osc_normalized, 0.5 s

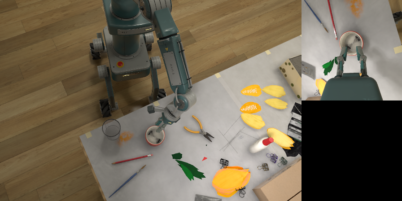R 681 13 105, 17 -47 -87, -96 12 -25, 23. Camera 957 -160 1162, -35 15 -92, 23 97 7

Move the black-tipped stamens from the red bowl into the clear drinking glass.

[0.069, -0.042, -0.118, 0.332, -0.030, -0.439, 0.35]
